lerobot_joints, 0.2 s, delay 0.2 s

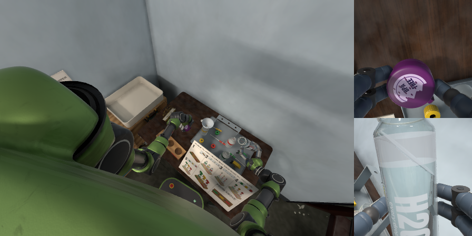R joints 26 1 71 65 -81 -53, 568 -219 233, 85 53 1, 37 -61 70, 49, tips 0 -34 145, 12 32 146, -12 32 146. L joints 5 4 75 33 -46 132, 547 205 104, 4 -6 -100, 88 -46 7, 43, tips 0 29 144, 12 -31 146, -12 -31 146. Torso joints 803. Base. Camera 93 33 1043, 45 26 -86, 50 -87 0
{"right_j1.pos": 26.3, "right_j2.pos": 1.2, "right_j3.pos": 70.9, "right_j4.pos": 65.5, "right_j5.pos": -81.2, "right_j6.pos": -53.1, "right_grip.pos": 38, "right_thumb_x.pos": 0.0, "right_thumb_y.pos": -33.7, "right_thumb_z.pos": 144.9, "right_index_x.pos": 11.5, "right_index_y.pos": 31.9, "right_index_z.pos": 146.2, "right_middle_x.pos": -11.5, "right_middle_y.pos": 32.0, "right_middle_z.pos": 146.1, "left_j1.pos": 4.5, "left_j2.pos": 4.2, "left_j3.pos": 75.0, "left_j4.pos": 33.2, "left_j5.pos": -45.8, "left_j6.pos": 132.3, "left_grip.pos": 34, "left_thumb_x.pos": 0.0, "left_thumb_y.pos": 28.9, "left_thumb_z.pos": 144.3, "left_index_x.pos": 11.5, "left_index_y.pos": -30.9, "left_index_z.pos": 146.3, "left_middle_x.pos": -11.5, "left_middle_y.pos": -30.6, "left_middle_z.pos": 146.3, "t1.pos": 802.8, "forward.pos": 0.0, "left.pos": 0.0, "turn_left.pos": 0.0}

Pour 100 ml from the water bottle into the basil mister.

{"right_j1.pos": 26.3, "right_j2.pos": 1.0, "right_j3.pos": 71.4, "right_j4.pos": 65.5, "right_j5.pos": -81.3, "right_j6.pos": -53.1, "right_grip.pos": 27, "right_thumb_x.pos": 0.0, "right_thumb_y.pos": -5.7, "right_thumb_z.pos": 137.0, "right_index_x.pos": 11.5, "right_index_y.pos": 9.8, "right_index_z.pos": 139.9, "right_middle_x.pos": -11.5, "right_middle_y.pos": 9.2, "right_middle_z.pos": 140.2, "left_j1.pos": 5.3, "left_j2.pos": 9.3, "left_j3.pos": 60.2, "left_j4.pos": 32.3, "left_j5.pos": -38.4, "left_j6.pos": 129.0, "left_grip.pos": 22, "left_thumb_x.pos": 0.0, "left_thumb_y.pos": 3.7, "left_thumb_z.pos": 136.2, "left_index_x.pos": 11.5, "left_index_y.pos": -7.1, "left_index_z.pos": 139.3, "left_middle_x.pos": -11.5, "left_middle_y.pos": -8.0, "left_middle_z.pos": 139.7, "t1.pos": 803.0, "forward.pos": 0.0, "left.pos": 0.0, "turn_left.pos": 0.0}
